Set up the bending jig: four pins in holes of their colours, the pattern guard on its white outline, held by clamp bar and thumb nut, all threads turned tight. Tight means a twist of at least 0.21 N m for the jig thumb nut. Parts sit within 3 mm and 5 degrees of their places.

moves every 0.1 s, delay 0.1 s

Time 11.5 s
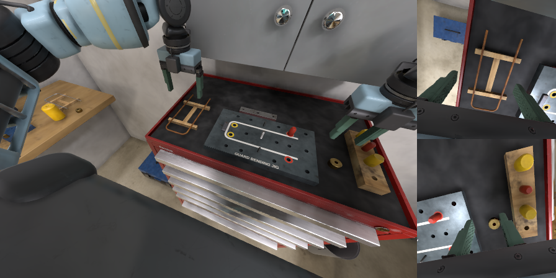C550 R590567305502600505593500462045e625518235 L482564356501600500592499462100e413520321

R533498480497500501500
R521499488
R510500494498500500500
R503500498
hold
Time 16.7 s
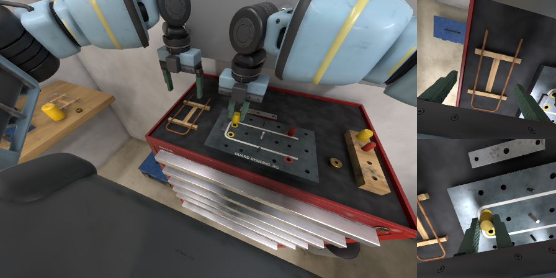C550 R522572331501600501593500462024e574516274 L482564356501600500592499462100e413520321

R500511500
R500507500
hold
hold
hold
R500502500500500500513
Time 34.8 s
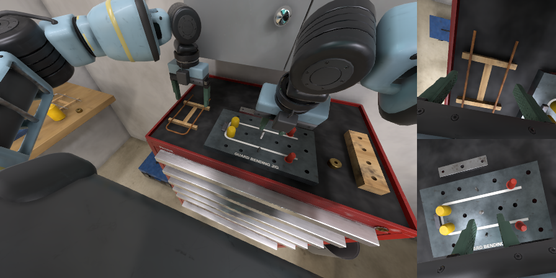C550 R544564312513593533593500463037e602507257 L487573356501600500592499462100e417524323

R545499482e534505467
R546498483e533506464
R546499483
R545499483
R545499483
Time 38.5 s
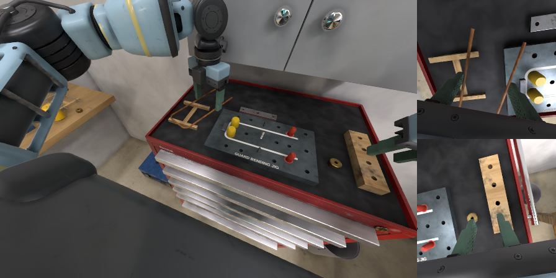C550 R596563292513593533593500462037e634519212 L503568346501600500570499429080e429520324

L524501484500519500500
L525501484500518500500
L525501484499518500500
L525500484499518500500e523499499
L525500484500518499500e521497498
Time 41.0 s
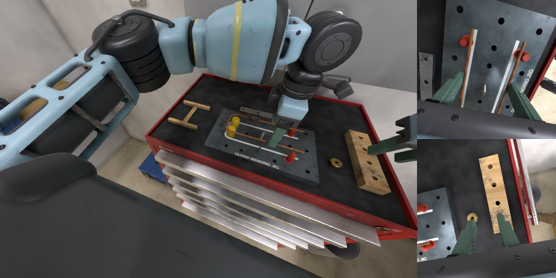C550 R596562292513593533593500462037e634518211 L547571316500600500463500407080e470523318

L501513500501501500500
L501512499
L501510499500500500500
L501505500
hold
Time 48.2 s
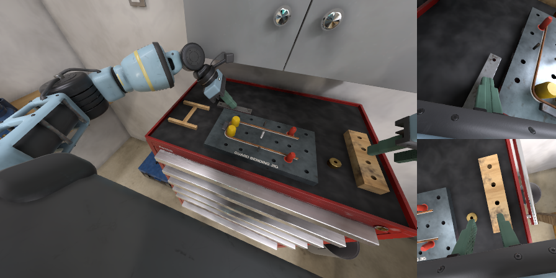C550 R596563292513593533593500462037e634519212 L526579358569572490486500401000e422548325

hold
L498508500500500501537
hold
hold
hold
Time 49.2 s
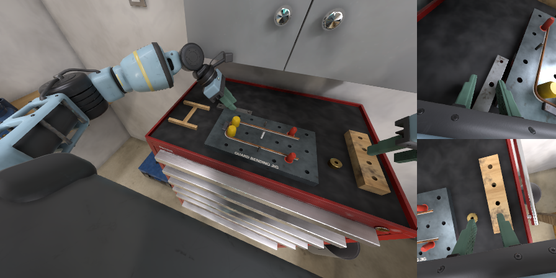C550 R596563292513593533593500462037e634519211 L526579359570571491487500401035e421548325

L484492497
L482487498
L486489498
hold
L498499500
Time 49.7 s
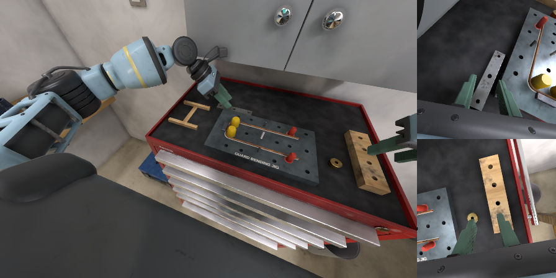C550 R596562292513593533593500462037e634519212 L521575358569572491487500401037e417547324

hold
hold
hold
L503502498
L507505496
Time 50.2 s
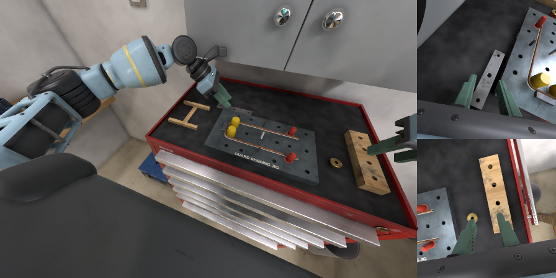C550 R596563292513593533593500462037e634519212 L521575358569572491486500401037e417547324

L511510495499500501500
L513511495
L513513495
L515516495500500500500
L509517497
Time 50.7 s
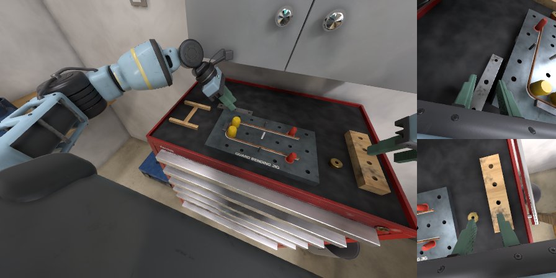C550 R596563292514593533593500462037e634519212 L525577357569572490486499401037e421548325

L509517497500500501463
hold
hold
hold
hold
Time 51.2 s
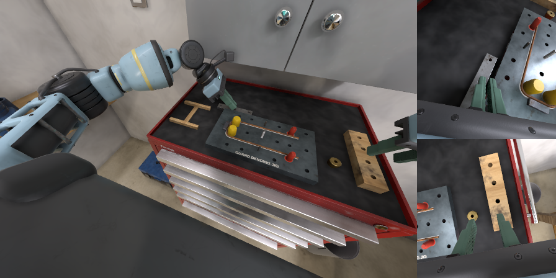C550 R596562292514593533593500462037e635519213 L526577355568572488485498401000e422548326

hold
hold
hold
L507517508502497501537
hold
hold
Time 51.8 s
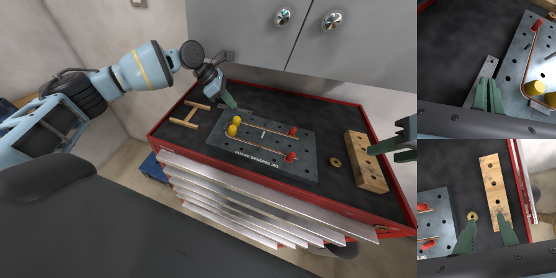C550 R596562292514593533593500462037e634519212 L526577356569572489486498401009e421548326

hold
hold
L505517490501501502500
L502514491
L497509491e497498500
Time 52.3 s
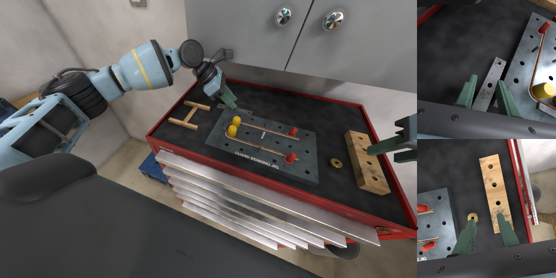C550 R596563292513593533593500462037e634519212 L526576358570571492488500401034e421548325

L492504492
L488498494
L488495497
hold
L498499500
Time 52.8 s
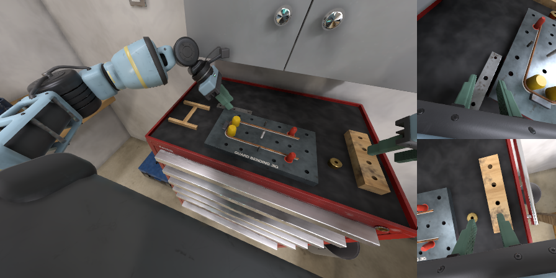C550 R596562292513593533593500462037e634519212 L522575356569572491487500401037e418547324

hold
L500500501
L503503500
L508509500
L511514500
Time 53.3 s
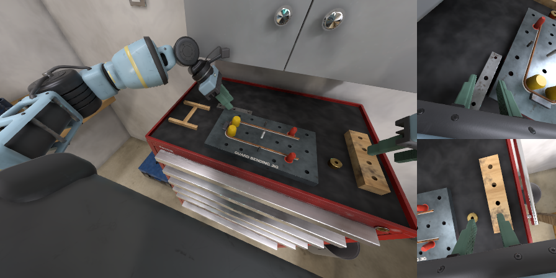C550 R596562292513593533593500462037e634519212 L523576356568572491487500401037e418547324

L512515499
L513518498
hold
L509519498500500502463
L507519499
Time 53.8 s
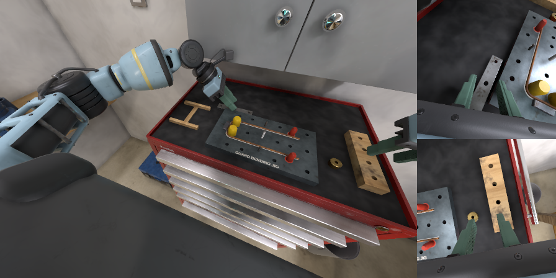C550 R596563292514593533593500462037e634519212 L526576357569571490486499401036e421548325

hold
hold
hold
hold
L505518511
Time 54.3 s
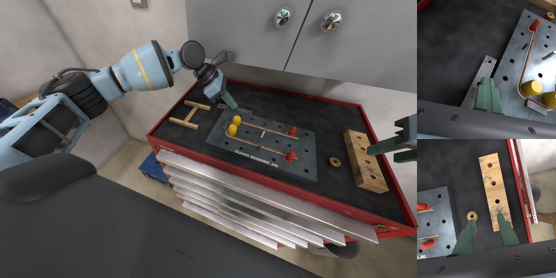C550 R596562292514593533593500462037e634519213 L526577355569572487485497401000e422548326

hold
hold
L505518511503498501537
hold
L505518509502498502500
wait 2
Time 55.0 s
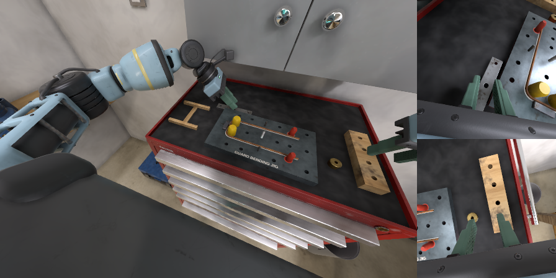C550 R596563292513593533593500462037e634519212 L526576357570571490486499401031e422548325

hold
L500515494
L495510494
L490504495
L486498496
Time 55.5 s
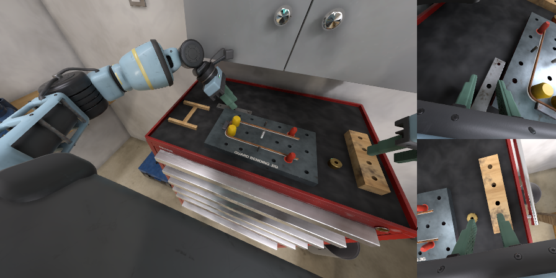C550 R596563292513593533593500462037e633519211 L526576358570571491488499401035e420548325

L487496498
L494496498
hold
hold
hold
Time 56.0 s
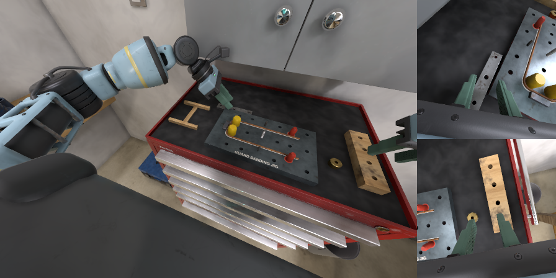C550 R596562292513593533593500462037e634519212 L522575357568573490487499401037e418547324

hold
L494500503500501499503e495496499
L487501506500503499500e492499498
L477501510499505499500
L472501511499506498500
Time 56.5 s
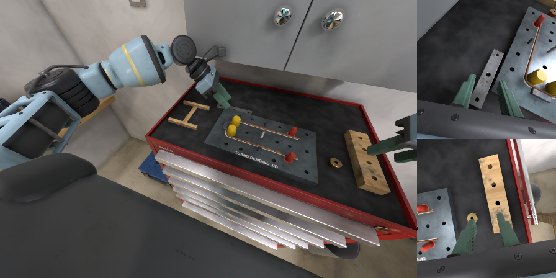C550 R596563292513593533593500462037e634519212 L519575358568572489485500401040e416546324

L475500510500505498500
L483500507500503499500
L492501503
hold
hold
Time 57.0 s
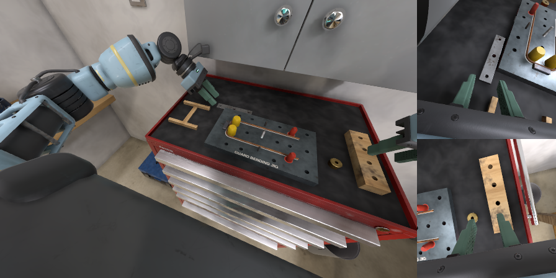C550 R596562292513593533593500462037e634518211 L508575363569570484477500403040e412548322

L503503499500501500500
L507506498
L510510497
L511511497
L510510497
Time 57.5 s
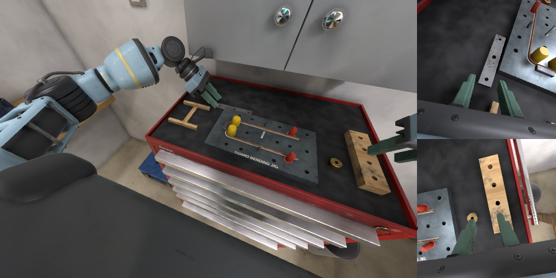C550 R596562292513593533593500462037e634518211 L511578362569570483477499403040e413550323

L508508498
L504505499
hold
hold
L500500500500500500460
hold
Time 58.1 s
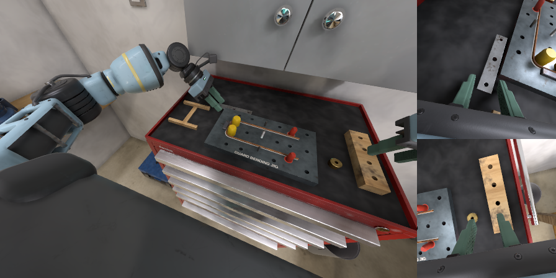C550 R596562292513593533593500462037e634519211 L514581361569571483477499403040e415551323

hold
hold
hold
hold
L500499501500495500500e495496499
L500499503500490500500e491495498
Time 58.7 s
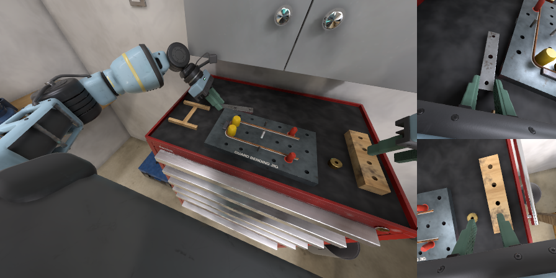C550 R596563292513593533593500462037e634519211 L514581361569571483477499403025e415551323

L500500504500487499500
L500501504500484499500
L500500505500483500500
L500500505500484501500
L500500504500486500500
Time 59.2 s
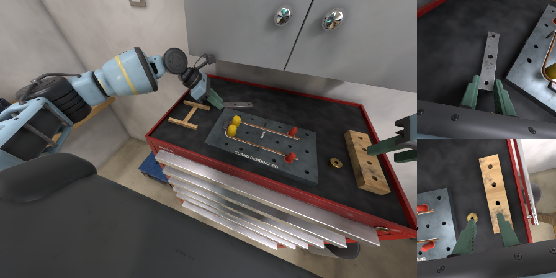C550 R596563292513593533593500462037e634519211 L514581363571570501502499400025e410549322

L499500503500489500512e494493498
L500499502500494500500
L500499501
hold
hold
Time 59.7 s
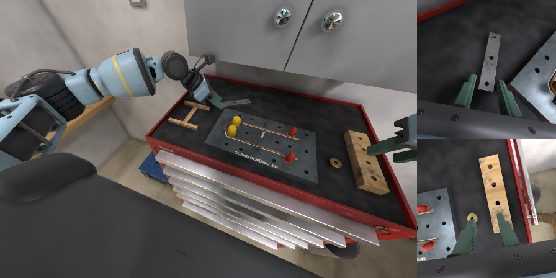C550 R596563292513593533593500462037e634519212 L514581365570571513519499402037e408547321

L504499501
L510497502
L518497503
L522499505500499500500
L520500504
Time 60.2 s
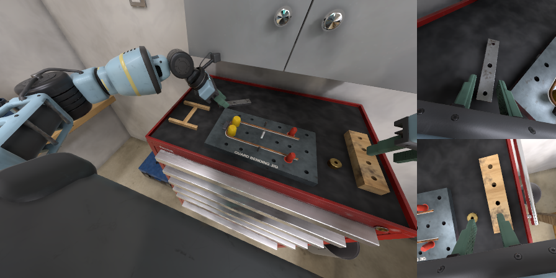C550 R596563292513593533593500462037e634519212 L520580366570571513519499402037e412547323

L514500502
L506500501
hold
L500500501
hold
hold
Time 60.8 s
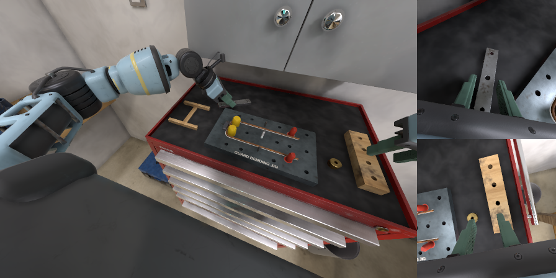C550 R596563292513593533593500462037e634519212 L525580367569571513519499402037e418547324

L503502500
L505504500500501500500
L504503500
L502501500
hold
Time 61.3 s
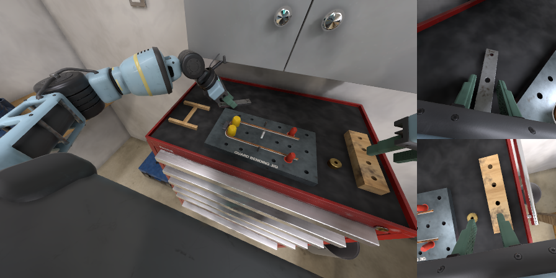C550 R596563292513593533593500462037e634519212 L526581367570571512519499402037e419548325

L500500500500500500463
hold
hold
hold
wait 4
L500496499505500497500
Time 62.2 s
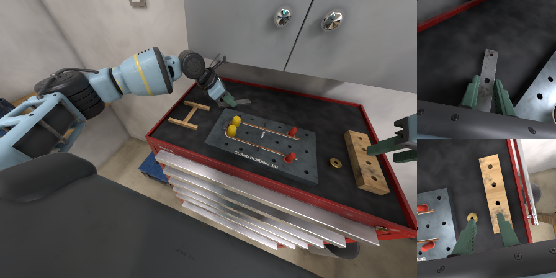C550 R596563292513593533593500462037e634519212 L526581367570571512518499402025e419548325

L499490496509500495500
L494480488510500495500e481491496
L491471481508499496500
L491467474505497497500
L494469470503494498500
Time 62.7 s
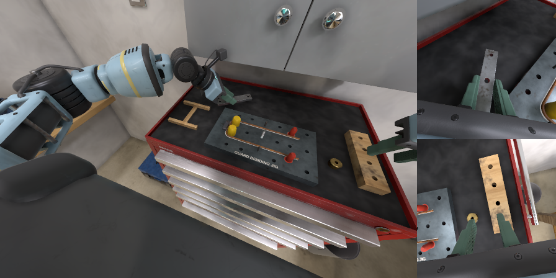C550 R596563292513593533593500462037e634519211 L524573362574564522520511403025e411544323

L502481470500489499500
L510493473498485500500
L515499476496483500500
L515500477496482500500
L514500477496482499500e529496508
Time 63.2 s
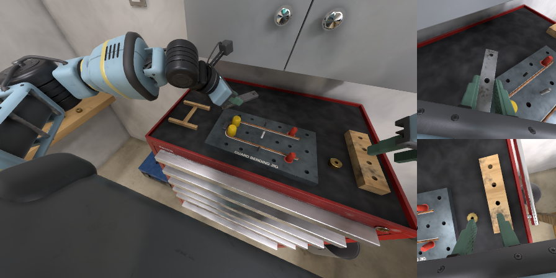C550 R596563292513593533593500462037e634519212 L526565347568563538541510409025e412540323

L513500477496482499500e534494507
L513501476495481500500e538495507
L514501476495481500500e542494505
L514502476496482500500
L513501476496482500500
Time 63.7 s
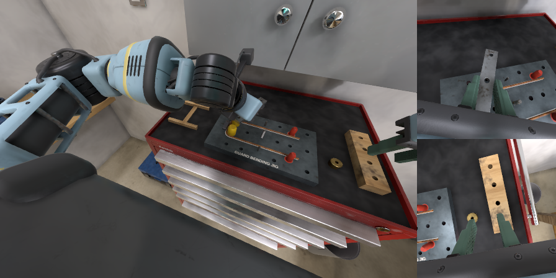C550 R596563292513593533593500462037e634519212 L534565334552567553569503428025e431537327

L513503476495482500500
L513501476496483500500
L511499479497485500500
L508498484497488500500
L504500492
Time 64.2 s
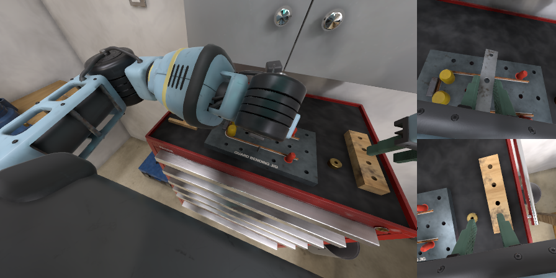C550 R596563292513593533593500462037e634519212 L540566321533571562589499453025e455536325

L502503497e504498499
L500503500500500500500
hold
hold
hold
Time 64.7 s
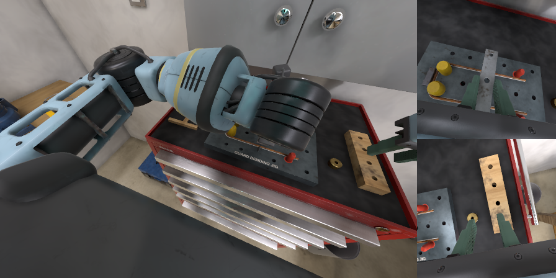C550 R596563292513593533593500462037e634519212 L542566319530572563591499458025e459535324

L499503499
L498507497501499500500
L499509498
L500510499
L500511499
L500512500
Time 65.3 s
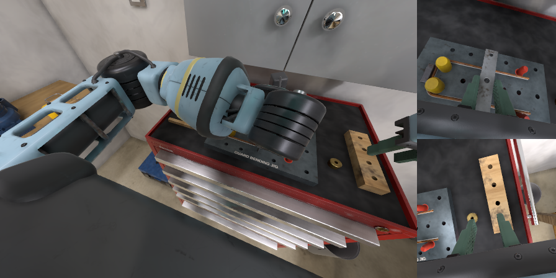C550 R596563292513593533593500462037e634519212 L541570318529571564591499459025e460537324

L500511500
L500510500
hold
L500502500
hold
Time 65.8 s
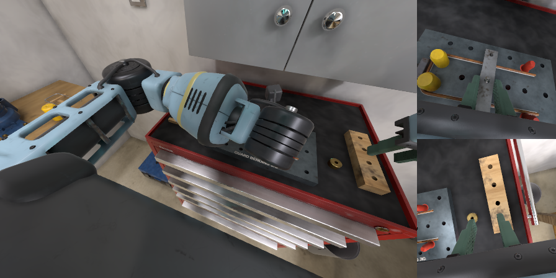C550 R596563292513593533593500462037e634519211 L541575318529571564591499459025e460541324

hold
L500500500500500500513
hold
hold
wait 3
R497505502497501501507 L500493500
